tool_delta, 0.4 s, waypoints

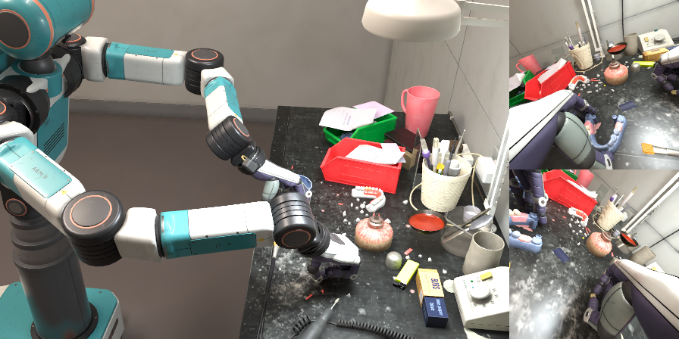R 149 735 751, 0 100 0, 88 0 48, 0, tips 17 37 104, 19 57 103, 6 35 84, -9 31 76, -18 32 68. L 75 715 922, 13 94 -31, -93 0 -38, 73, tips 16 -5 122, 21 -92 122, 4 -94 123, -12 -87 119, -28 -87 105. Camera 735, 0 54 84, 100 0 0

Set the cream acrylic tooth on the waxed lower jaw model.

R513500469500500494501t500500500i500500499m500500500r500500499l501500501 L500500500500500500485t499493500i500499500m500508500r500500500l500500500
